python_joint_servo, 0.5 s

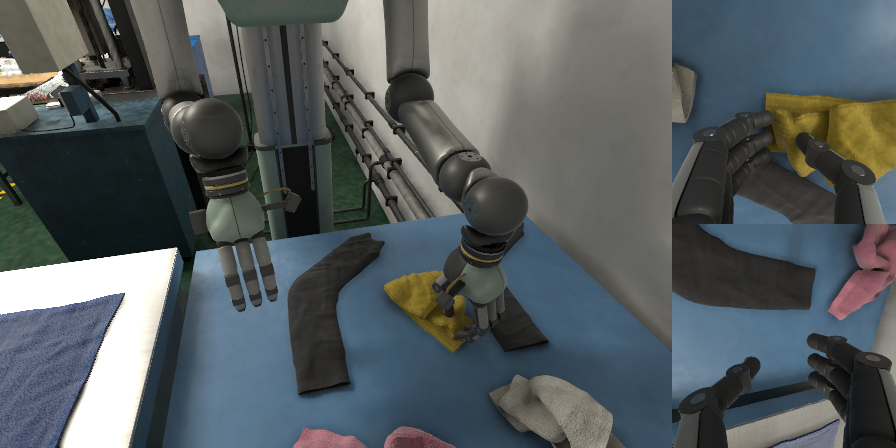R joints 1 2 -14 110 -9 -89 14, 525 -126 981, 37 6 -93, 92 14 37, 50, tips 0 -35 145, 23 32 146, 0 33 147, -23 33 146. L joints 20 -1 -4 72 4 -91 27, 582 209 878, 2 0 -100, -89 -46 -1, 24, tips 0 21 145, 23 -20 146, 0 -20 147, -23 -20 147. Torso joints 935. Base. Camera 898 -68 1378, -77 15 -62, 21 98 -2
right.servo_j([0.012, 0.035, -0.246, 1.926, -0.154, -1.547, 0.252])
right.gripper.move(0.050)
right.move_thumb(0.000, -0.035, 0.145)
right.move_index(0.023, 0.032, 0.146)
right.move_middle(0.000, 0.033, 0.147)
right.move_ring(-0.023, 0.033, 0.146)
left.servo_j([0.341, -0.020, -0.062, 1.258, 0.066, -1.581, 0.473])
left.gripper.move(0.024)
left.move_thumb(0.000, 0.021, 0.145)
left.move_index(0.023, -0.020, 0.146)
left.move_middle(0.000, -0.020, 0.147)
left.move_ring(-0.023, -0.020, 0.147)
torso.move(0.935)
base.move(0.000, 0.000, 0.000)

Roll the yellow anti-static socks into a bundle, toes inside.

right.move_index(0.023, 0.033, 0.146)
right.move_middle(0.000, 0.033, 0.146)
left.servo_j([0.378, -0.026, -0.059, 1.150, 0.067, -1.543, 0.475])
left.move_index(0.023, -0.020, 0.147)
left.move_middle(0.000, -0.019, 0.146)
left.move_ring(-0.023, -0.019, 0.146)
